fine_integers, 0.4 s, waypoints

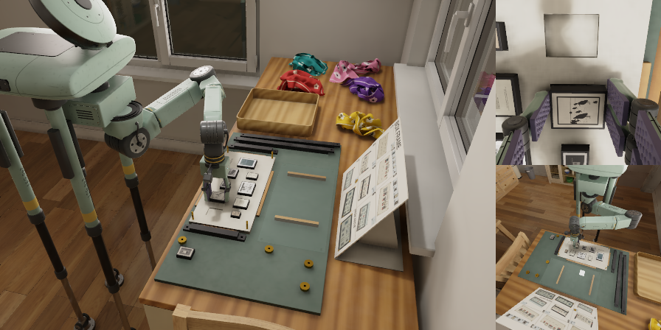R 534 -21 50, 0 0 -100, -100 -1 0, 52. Base. Camera 909 -988 922, -22 78 -59, 97 26 -2
53442,-2090,4952,-22372,22040,47,5203,0,0,0

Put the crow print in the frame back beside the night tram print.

53477,-2081,4330,-22362,22034,28,4232,-2,2,0
